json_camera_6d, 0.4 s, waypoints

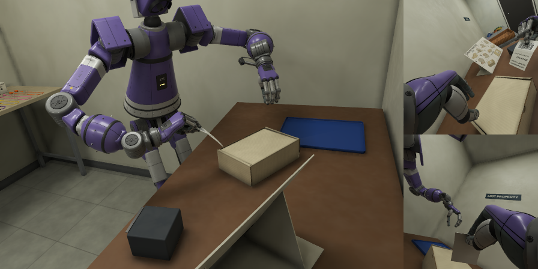R -15 -23 999, 83 19 52, 42 -84 -35, 0, tips 15 42 123, 17 52 125, 6 45 63, -10 43 56. L 249 -129 1103, 12 97 19, -4 -18 98, 29, tips 15 -25 124, 21 -69 126, 4 -69 125, -13 -70 122. Base. Camera 611, -11 -90 -43
{"right": {"position": [-0.015, -0.023, 0.999], "rotation": [-0.368, -0.513, 0.776, 0.419, -0.836, -0.354], "gripper": 0.000, "thumb": [0.015, 0.042, 0.123], "index": [0.017, 0.052, 0.125], "middle": [0.006, 0.045, 0.063], "ring": [-0.010, 0.043, 0.056]}, "left": {"position": [0.249, -0.129, 1.103], "rotation": [-0.991, 0.129, -0.018, -0.041, -0.183, 0.982], "gripper": 0.029, "thumb": [0.015, -0.025, 0.124], "index": [0.021, -0.069, 0.126], "middle": [0.004, -0.069, 0.125], "ring": [-0.013, -0.070, 0.122]}, "base": [0.000, 0.000, 0.000]}

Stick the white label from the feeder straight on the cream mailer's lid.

{"right": {"position": [-0.015, -0.023, 0.999], "rotation": [-0.368, -0.513, 0.776, 0.419, -0.836, -0.354], "gripper": 0.000, "thumb": [0.019, 0.053, 0.119], "index": [0.019, 0.040, 0.120], "middle": [0.006, 0.045, 0.063], "ring": [-0.010, 0.043, 0.056]}, "left": {"position": [0.249, -0.129, 1.103], "rotation": [-0.991, 0.129, -0.018, -0.041, -0.183, 0.982], "gripper": 0.029, "thumb": [0.015, -0.025, 0.124], "index": [0.021, -0.070, 0.125], "middle": [0.004, -0.069, 0.125], "ring": [-0.013, -0.070, 0.122]}, "base": [0.000, 0.000, 0.000]}
